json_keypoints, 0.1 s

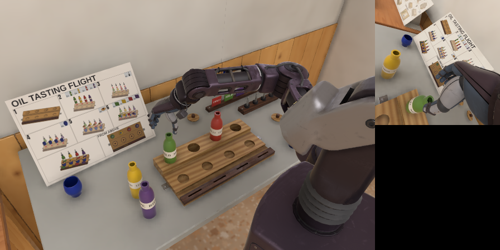R 524 -141 196, 0 0 -100, 94 34 0, 59, tips 12 3 105, 17 75 105, 3 75 105, -11 75 102, -23 75 92. Base. Camera 46 278 766, 50 -56 -66, -74 -67 0
{"arm": {"points": [523.8, -141.7, 316.2, 486.7, -154.9, 196.1, 561.2, -128.0, 196.3], "thumb": [12.2, 3.1, 104.6], "index": [17.4, 74.8, 105.5], "middle": [3.0, 75.0, 105.2], "ring": [-10.9, 74.6, 102.0], "little": [-22.6, 74.7, 91.7]}, "base": [0.0, 0.0, 0.000]}

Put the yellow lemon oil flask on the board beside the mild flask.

{"arm": {"points": [522.9, -92.9, 333.7, 486.2, -106.2, 213.7, 559.6, -79.1, 213.7], "thumb": [12.3, 4.1, 104.5], "index": [17.4, 75.5, 105.0], "middle": [3.0, 74.9, 105.1], "ring": [-10.8, 74.4, 102.1], "little": [-22.9, 76.5, 90.7]}, "base": [-0.1, 0.1, 0.000]}
